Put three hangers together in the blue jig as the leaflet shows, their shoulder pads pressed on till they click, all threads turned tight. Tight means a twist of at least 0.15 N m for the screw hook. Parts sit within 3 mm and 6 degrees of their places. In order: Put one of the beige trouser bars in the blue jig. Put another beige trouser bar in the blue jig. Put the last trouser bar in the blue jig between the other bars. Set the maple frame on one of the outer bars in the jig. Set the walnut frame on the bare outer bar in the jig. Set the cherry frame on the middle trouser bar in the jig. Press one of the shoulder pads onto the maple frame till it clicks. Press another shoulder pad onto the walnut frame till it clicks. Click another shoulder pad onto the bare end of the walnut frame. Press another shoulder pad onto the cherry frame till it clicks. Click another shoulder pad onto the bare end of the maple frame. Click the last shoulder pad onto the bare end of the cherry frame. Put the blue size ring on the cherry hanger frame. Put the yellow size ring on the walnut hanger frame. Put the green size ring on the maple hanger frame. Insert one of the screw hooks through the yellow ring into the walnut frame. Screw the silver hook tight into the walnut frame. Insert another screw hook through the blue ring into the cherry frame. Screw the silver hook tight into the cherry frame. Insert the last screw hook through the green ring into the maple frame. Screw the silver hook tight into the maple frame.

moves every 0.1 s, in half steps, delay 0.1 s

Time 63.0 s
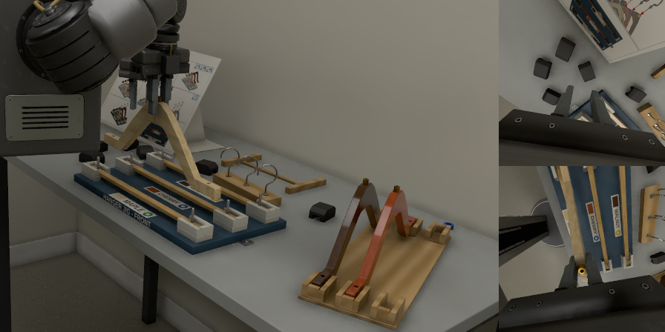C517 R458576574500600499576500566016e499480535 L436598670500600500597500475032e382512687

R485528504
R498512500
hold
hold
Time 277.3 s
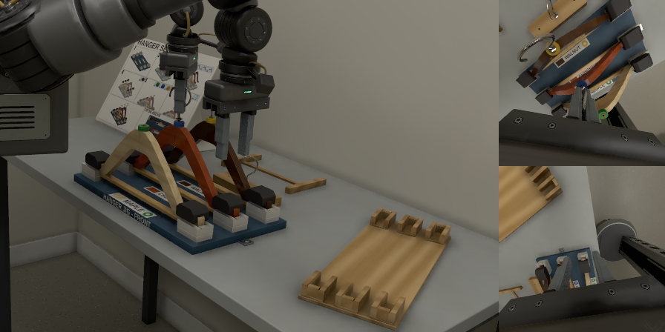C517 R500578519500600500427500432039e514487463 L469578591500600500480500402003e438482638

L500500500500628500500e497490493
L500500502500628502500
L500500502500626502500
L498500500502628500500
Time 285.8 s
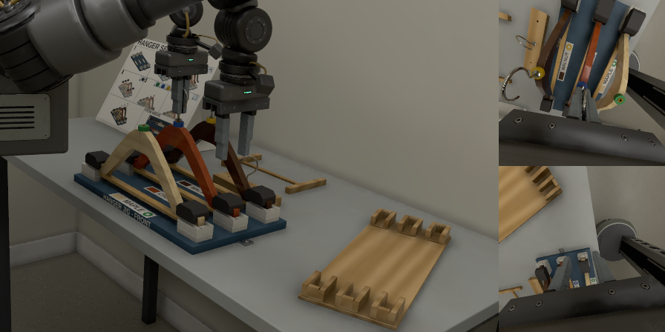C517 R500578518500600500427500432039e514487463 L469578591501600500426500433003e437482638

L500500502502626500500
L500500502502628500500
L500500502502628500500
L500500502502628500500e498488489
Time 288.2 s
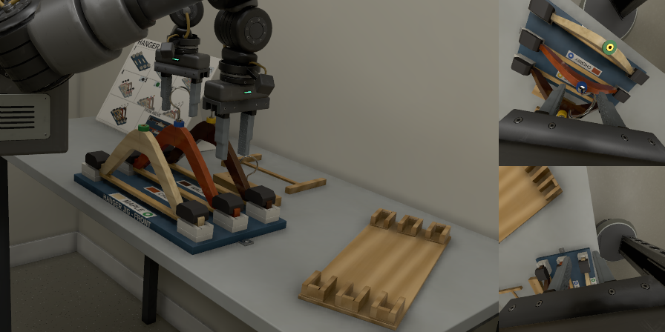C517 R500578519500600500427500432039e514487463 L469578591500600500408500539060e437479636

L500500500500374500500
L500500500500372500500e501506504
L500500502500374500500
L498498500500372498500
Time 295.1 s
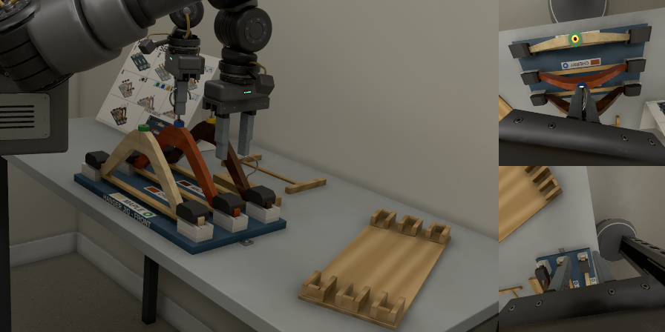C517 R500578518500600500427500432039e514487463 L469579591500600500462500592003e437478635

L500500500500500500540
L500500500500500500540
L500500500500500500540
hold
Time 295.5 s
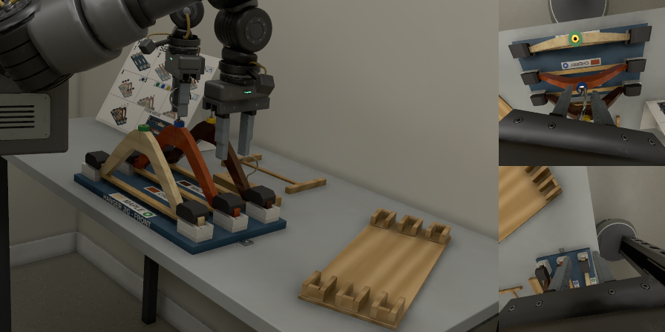C517 R500578518500600500427500432039e514487463 L469579591500600500462500593042e437478635

hold
hold
L498500500500492500500
L498500500500454500500e498498500
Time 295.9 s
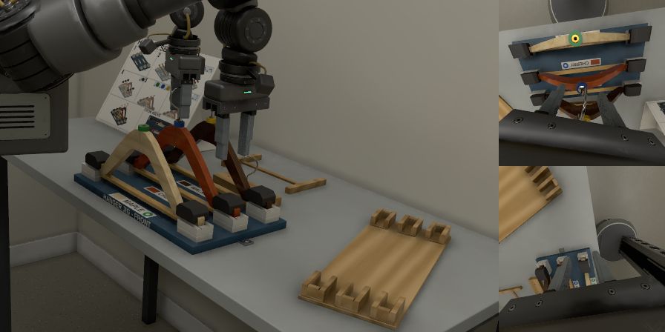C517 R500578518500600500427500432039e514487463 L469579591500600500462500592060e437478635

L500498500500410500500
L500498500500380500500
L500500500500374500500
L500500500500374500500e501508506
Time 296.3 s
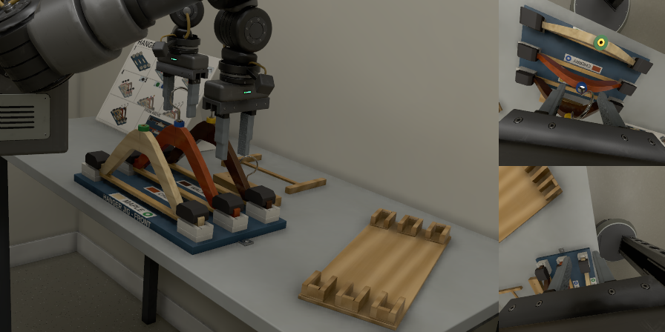C517 R500578518500600500427500432039e514487463 L469579591500600500418500557060e437479636

L500500502500372500500
L500500500500374498500
L498500500500372498500
L500500500500374500500e504506503
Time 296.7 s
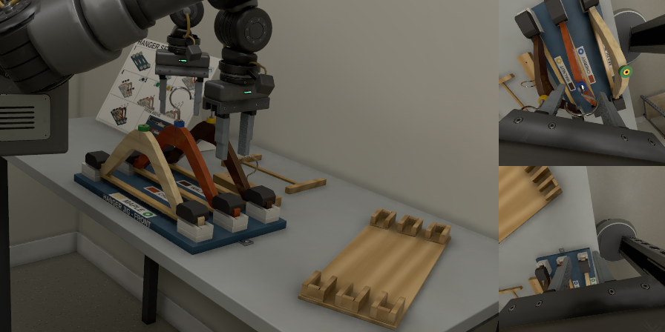C517 R500578518500600500427500432039e514487463 L469579591500600500403500477060e437481637

L500500500500374500500
L500500500500372500500
L498500498500372500500
L500500500500372500500e501508504
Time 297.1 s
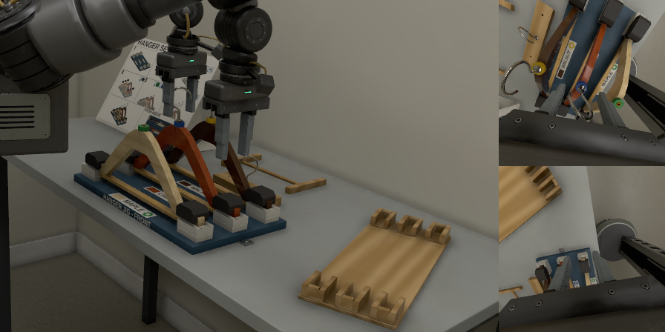C517 R500578518500600500427500432039e514487463 L469579591500600500451500413060e438482638

L500500500500374500500
L500500502500374500500
L500498500500372500500e503508505
L500500500500372500500
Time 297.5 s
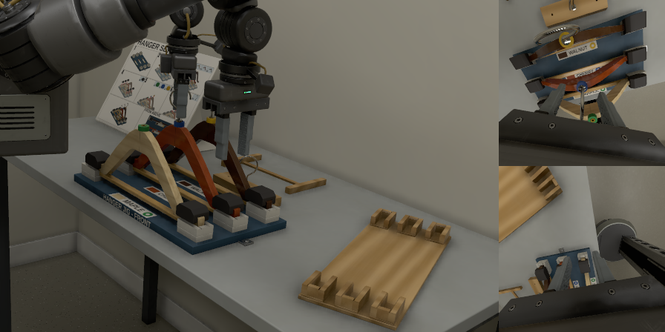C517 R500578518500600500427500432039e514487463 L469579592500600500532500405060e438484639

L500500500500374500500
L498502500500374500500e504508503
L500500500500372500500
L498500500500374500500
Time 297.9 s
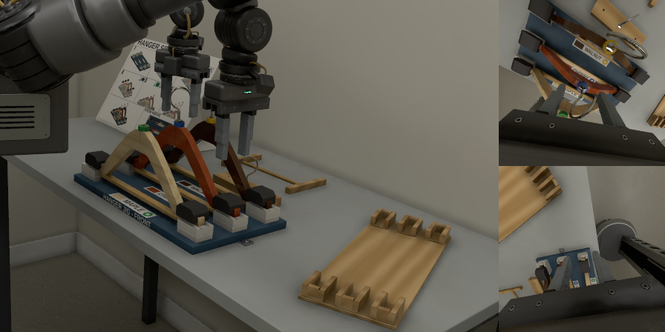C517 R500578519500600500427500432039e514487463 L469579592500600500592500460060e439486640

L500500500500372500500
L500500500500374500500e502506500
L500500500500374500500
L500498500500372500500
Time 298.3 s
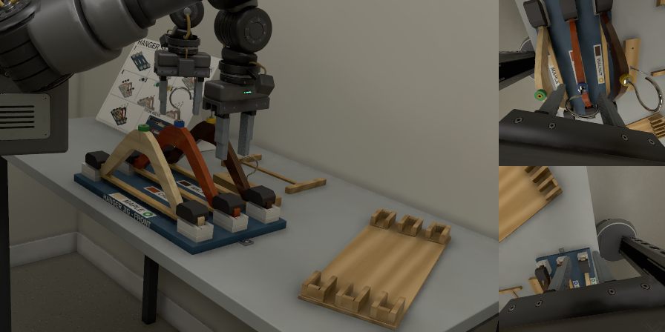C517 R500578519500600500427500432039e514487463 L469579592500600500591500541060e440488641

L498500500500372500500
L500500500500372500500e504508503
L500500500500380500500
L500500500500420500500
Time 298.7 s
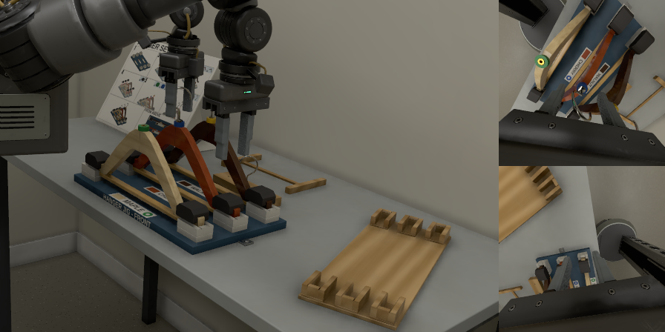C517 R500578519500600500427500432039e514487463 L469579591500600500532500595060e440490642

L498500500500462500500
hold
hold
hold
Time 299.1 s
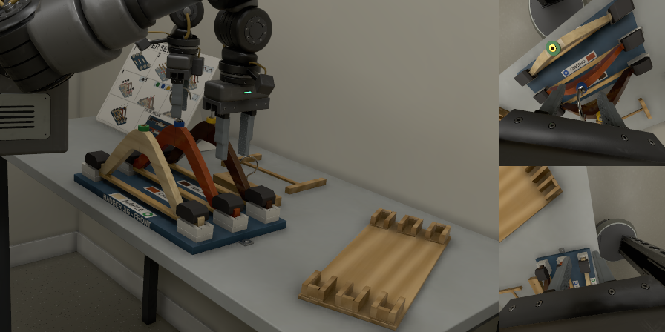C517 R500578518500600500427500432039e514487463 L469579592500600500506500600060e440490642

L500500500500502500460
L500500500500502500460
L500500500500500500460
L500500500500500500460
L500500500500500500460
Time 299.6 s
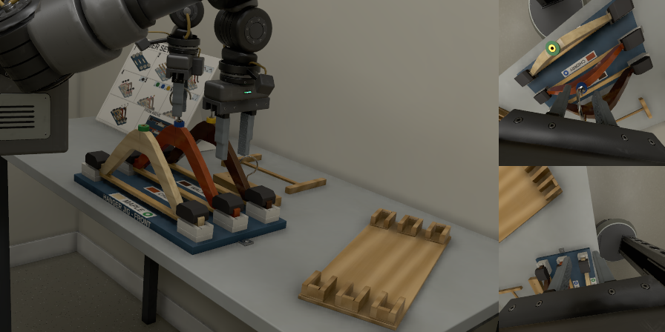C517 R500578518500600500427500432039e514487463 L469579592500600500506500600033e440490642

hold
hold
hold
hold
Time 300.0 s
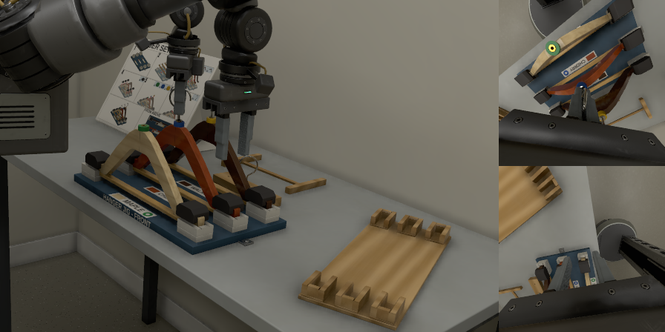C517 R500578518500600500427500432039e514487463 L469579591500600500507500600004e440490642

hold
L500500500500522500500
L500500500500562500500
L500500500500596500500e497490493
L500500500500612500500
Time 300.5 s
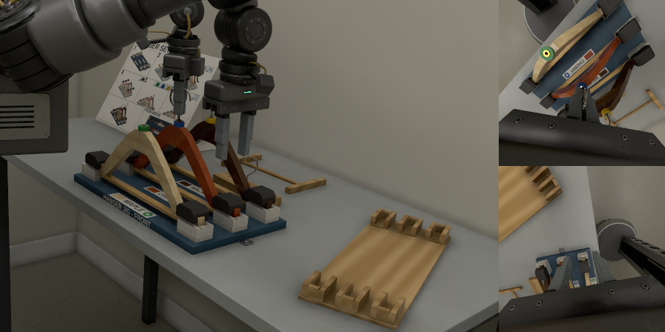C517 R500578518500600500427500432039e514487463 L469579592500600500530500595003e440490642

L500500500500614500500
L500500498500614500500
L500500500500614500500e497488493
L500500500500614500500
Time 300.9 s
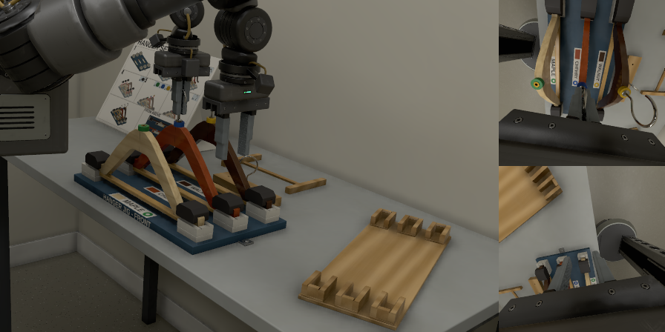C517 R500578518500600500427500432039e514487463 L469579591500600500587500550003e440489641

L498500500500616500500
L498500500500614500500
L500500500500614500500e497488493
L500500500500614500500
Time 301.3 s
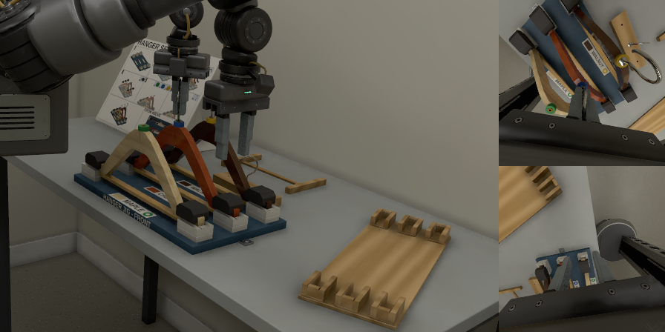C517 R500578518500600500427500432039e514487463 L469579591500600500597500477003e439487640

L500500500500614500500
L498500500500614500500
L500500500500616500500
L500500500500616500500e497488493
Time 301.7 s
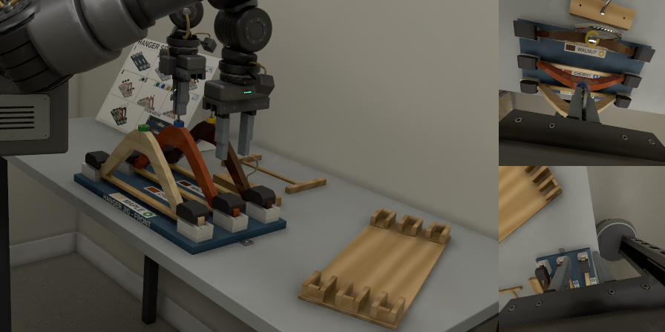C517 R500578518500600500427500432039e514487463 L469579591500600500548500412003e439485640

L500500500500614502500
L498500500500614500500
L498500500500592500500
L500500500500552500500
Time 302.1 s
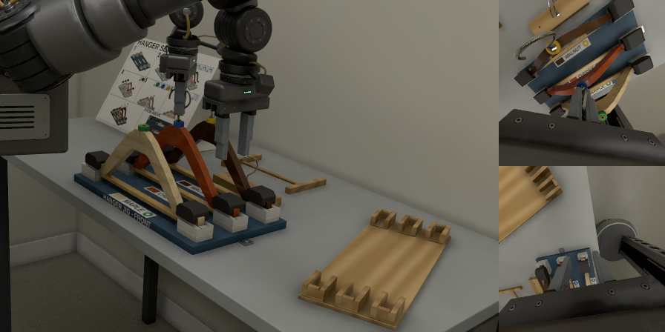C517 R500578518500600500427500432039e514487463 L469579591501600500485500401003e438484639

hold
L500500502500502500500
hold
L498500500502504500504
L498500500500526500500
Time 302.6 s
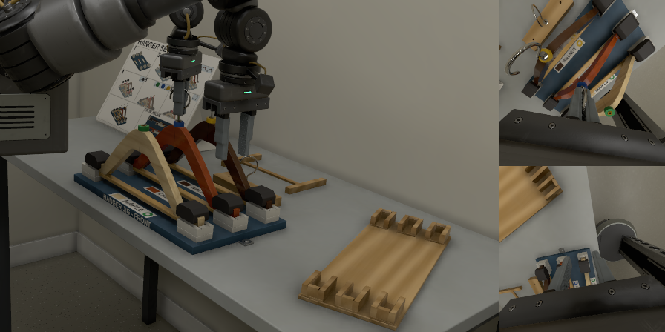C517 R500578518500600500427500432039e514487463 L469579591500600500471500404003e438484639

L500500500500552500500
L500500502500570500500e497490493
L500500502500574500500
L500500500502576500500
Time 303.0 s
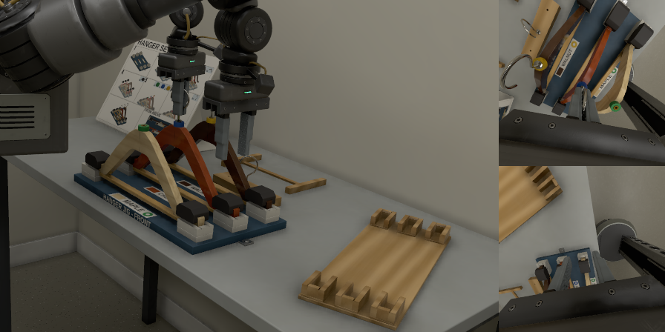C517 R500578518500600500427500432039e514487463 L469579591500600499441500419004e438482638

L500500500502572500500
L498500500500550500500
L498500500500524500504
L498500500500508502504
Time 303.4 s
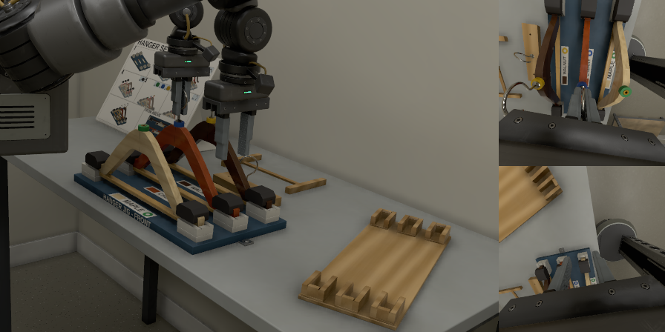C517 R500578518500600500427500432039e514487463 L469579592501600500416501446006e438482637

hold
hold
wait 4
L496500499
hold
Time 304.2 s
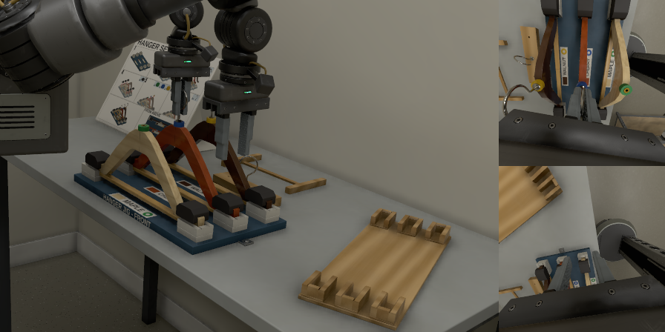C517 R500578518500600500427500432039e514487463 L469579592500600500415500447006e438482637

hold
hold
L498500500500502500524
hold
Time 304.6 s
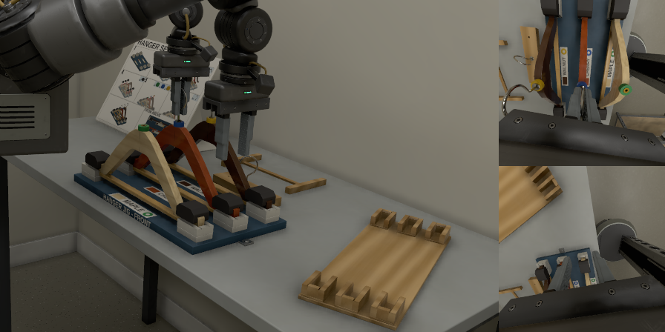C517 R500578518500600500427500432039e514487463 L469579591501600500415501448010e438482637

hold
hold
hold
hold
L500486500
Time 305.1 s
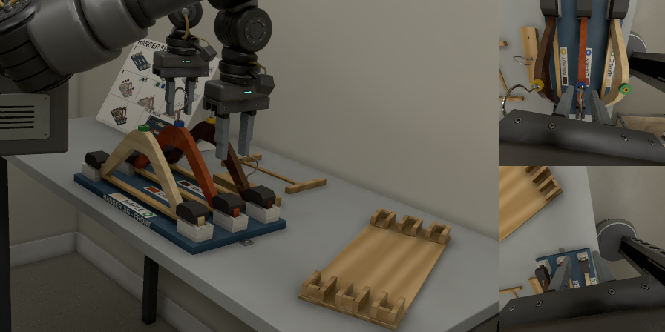C517 R500578518500600500427500432039e514487463 L469579591501600500414501448030e438482637

L498464500
L500436500
L500414500e457446493
L505404505500492500500e453442488
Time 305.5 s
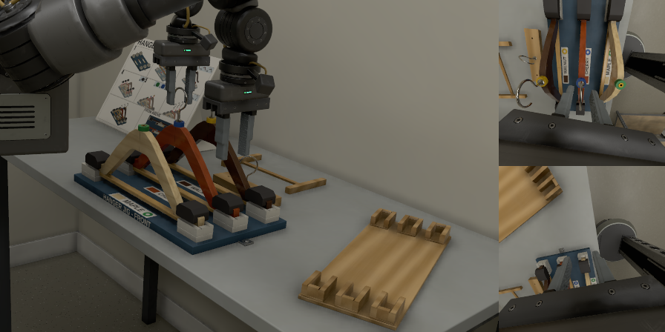C517 R500578519500600500427500432039e514487463 L469571591501600500414501448030e435478637

L516404511500476502500e458448487
L541420525500464502500
L568446543500458500500
L586472554500460500500
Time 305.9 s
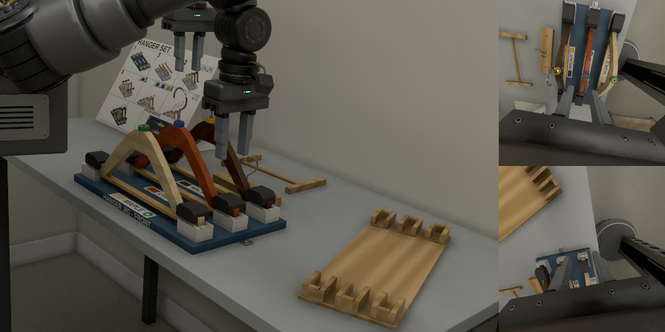C517 R500578518500600500427500432039e514487463 L474554594500600500424500435030e427469635

L590488557500464500500
L588496557500466500500
L586504556502466500500
L581512553502466500500
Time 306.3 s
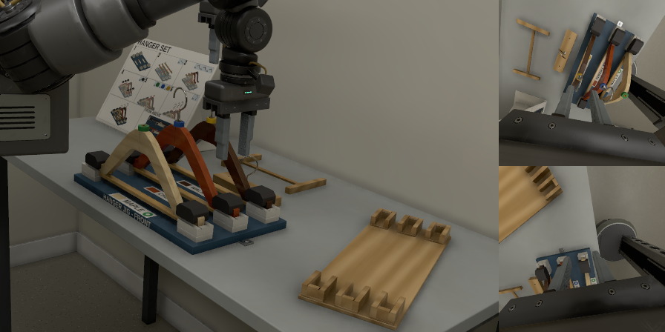C517 R500578519500600500427500432039e514487463 L490551605500600499441499419030e432470631

L572518546502470498500
L559536538500468498500
L546560530502464498500
L533588522502460498500
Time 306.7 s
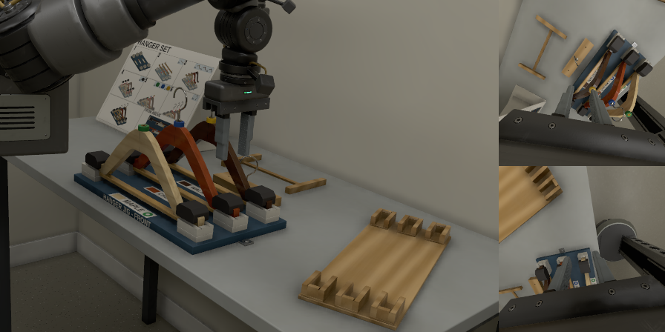C517 R500578518500600500427500432039e514487463 L504557614500600499463499407030e443479626

L524606516502458498500
L518616513500458498500
L513622508500458500500
L507622505500458500500
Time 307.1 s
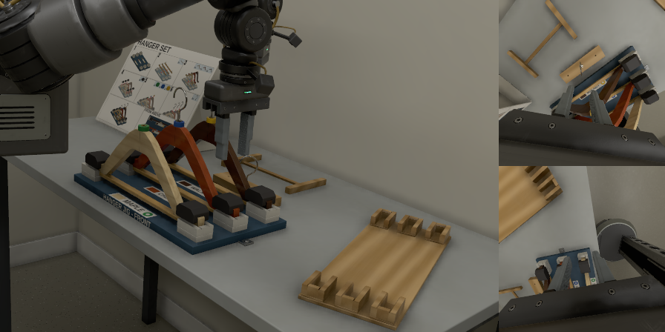C517 R500578518500600500427500432039e514487463 L508576617500600500487500401030e448490630

L504622501500460498500e523580518
L502606502500466498500
L500584500500474498500
L500552500500484500500
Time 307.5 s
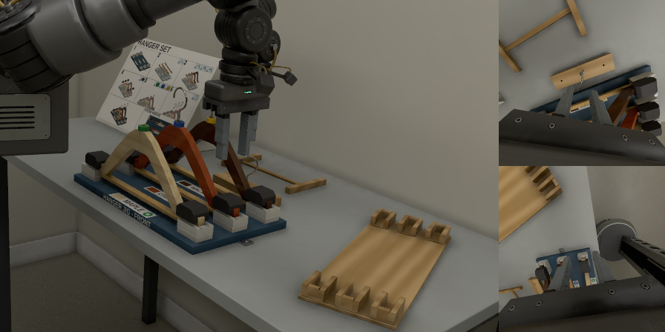C517 R500578518500600500427500432039e514487463 L509598617500600500512500401030e453505633

hold
hold
L498498500500500498500
hold
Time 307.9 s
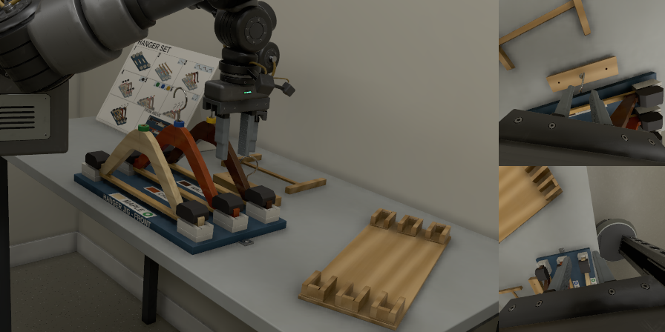C517 R500578518500600500427500432039e514487463 L509602617500600500516500401030e454510633

hold
L504516503500498500500
L506534501500496500500
L504550501500496502500
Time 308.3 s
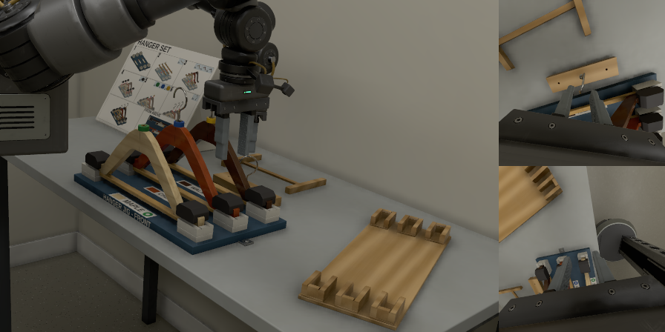C517 R500578518500600500427500432039e514487463 L509605617500600500518500402030e454512634

L502552500
L500556500
L500554500500500498500
L498550500
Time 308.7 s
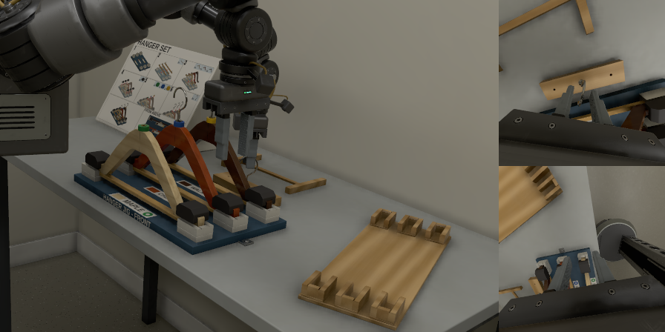C517 R500578518500600500427500432039e514487463 L510614617500600500519500402030e456518633

L500542500
L500526500
hold
hold
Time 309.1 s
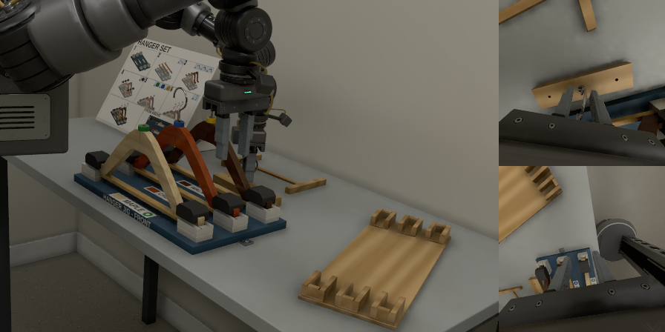C517 R500578519500600500427500432039e514487463 L510621617500600500519500402030e456523633

hold
hold
L500500500
L502500500
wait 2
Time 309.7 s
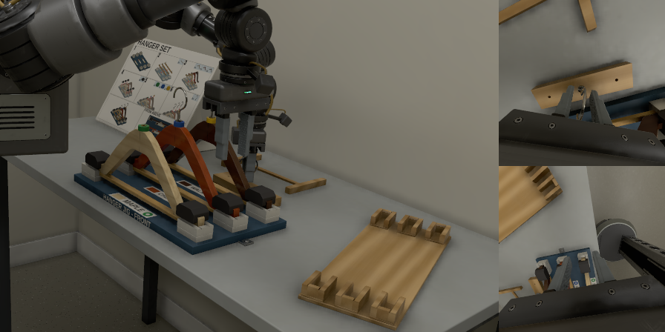C517 R500578518500600500427500432039e514487463 L510621617500600500519500402030e456523633

hold
L500500500500500500470
hold
hold
hold
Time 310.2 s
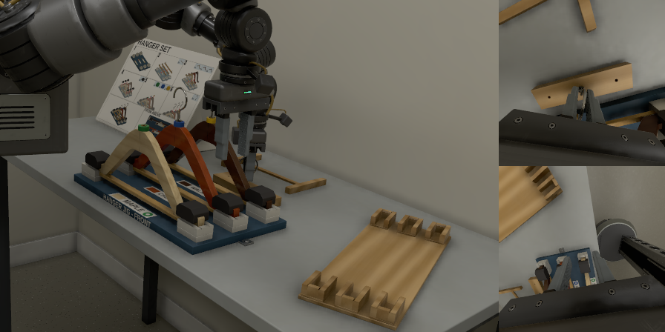C517 R500578518500600500427500432039e514487463 L510621617500600500519500402004e456524633

hold
hold
L498488500
L498470500
L500444500
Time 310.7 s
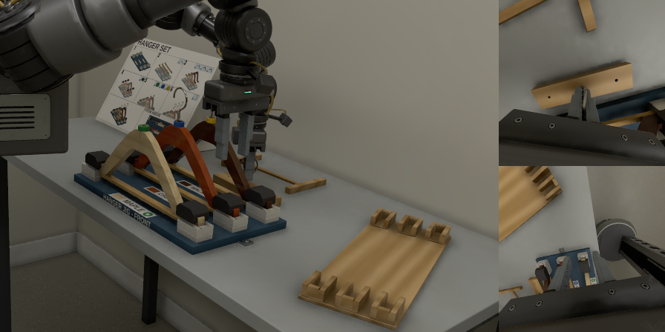C517 R500578518500600500427500432039e514487463 L510620617500600500519500402003e456522633

L498422500
L499402496
L497388491500502502500
L497380483500506502500
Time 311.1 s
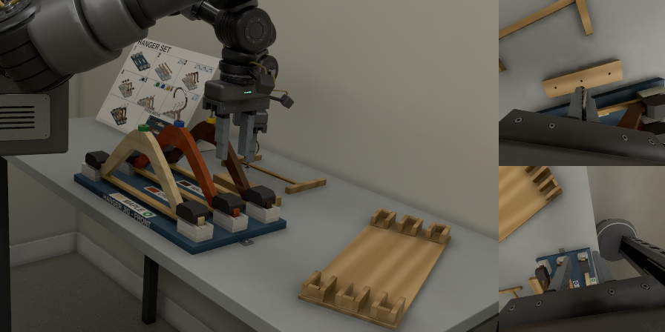C517 R500578519500600500427500432039e514487463 L510607617501600500519500402003e454514634

L496376473500510502500e483412477
L493386458500514500500
L489398442500518500500
L484418422500524500500
